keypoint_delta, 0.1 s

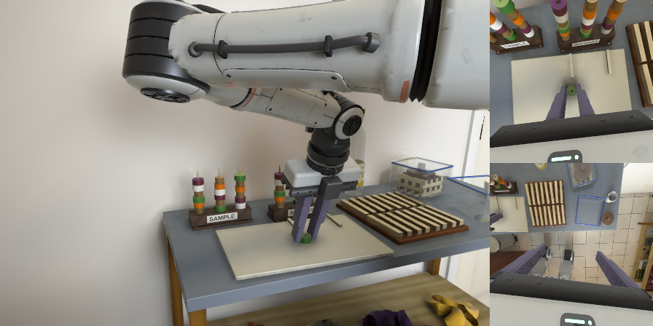R 520 44 651, 0 100 0, 99 0 14, 128. L 117 317 637, -11 94 32, 95 1 31, 23. Base. Camera 343, 0 26 96, 100 1 0

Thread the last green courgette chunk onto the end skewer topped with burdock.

R500500500 L500494500495500498505500502
